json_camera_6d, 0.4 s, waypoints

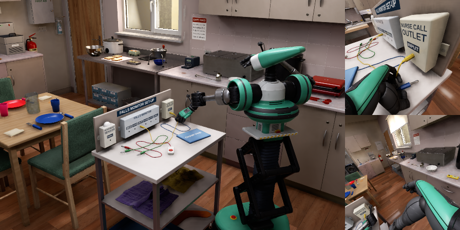R 520 -369 2421, -80 56 22, -3 -40 92, 96, tips 15 -12 123, 21 106 124, 4 106 125, -13 107 122, -28 104 102. L 57 48 2573, -27 72 64, 79 -22 58, 12, tips 17 -27 107, 18 -66 108, 6 -43 75, -10 -40 66, -22 -39 60. Base. Camera 998, 1 -93 -37
{"right": {"position": [0.520, -0.369, 2.421], "rotation": [-0.604, -0.722, -0.337, -0.034, -0.399, 0.916], "gripper": 0.096, "thumb": [0.015, -0.012, 0.123], "index": [0.021, 0.106, 0.124], "middle": [0.004, 0.106, 0.125], "ring": [-0.013, 0.107, 0.122], "little": [-0.028, 0.104, 0.102]}, "left": {"position": [0.057, 0.048, 2.573], "rotation": [-0.558, -0.657, 0.507, 0.785, -0.220, 0.579], "gripper": 0.012, "thumb": [0.017, -0.027, 0.107], "index": [0.018, -0.066, 0.108], "middle": [0.006, -0.043, 0.075], "ring": [-0.010, -0.040, 0.066], "little": [-0.022, -0.039, 0.060]}, "base": [0.000, 0.000, 0.000]}

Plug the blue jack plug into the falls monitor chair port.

{"right": {"position": [0.520, -0.370, 2.421], "rotation": [-0.603, -0.723, -0.337, -0.031, -0.401, 0.916], "gripper": 0.096, "thumb": [0.015, -0.012, 0.123], "index": [0.021, 0.106, 0.124], "middle": [0.004, 0.106, 0.125], "ring": [-0.013, 0.107, 0.122], "little": [-0.028, 0.104, 0.102]}, "left": {"position": [0.057, 0.050, 2.573], "rotation": [-0.560, -0.656, 0.506, 0.786, -0.227, 0.575], "gripper": 0.007, "thumb": [0.017, -0.033, 0.107], "index": [0.018, -0.066, 0.108], "middle": [0.007, -0.044, 0.074], "ring": [-0.010, -0.040, 0.066], "little": [-0.021, -0.039, 0.060]}, "base": [0.000, 0.000, 0.000]}
